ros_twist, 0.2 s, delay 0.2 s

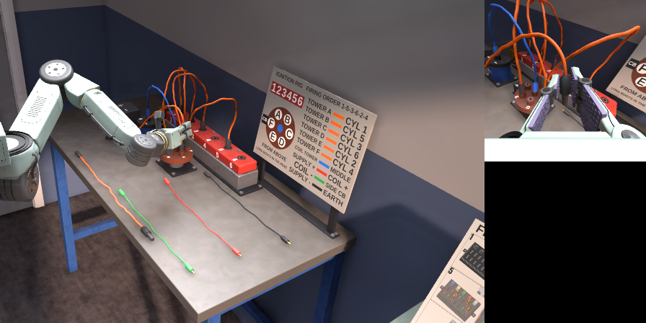R 749 92 199, 79 59 -16, 61 -75 26, 18. Base. Camera 139 -1203 909, 47 73 -50, 86 -51 7

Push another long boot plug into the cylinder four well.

twist: {linear: {x: 0.213, y: 0.098, z: -0.090}, angular: {x: 0.31, y: 0.09, z: 0.15}}
gripper: {position: 0.000}
cmd_vel: {linear: {x: 0.000, y: 0.000}, angular: {z: 0.00}}
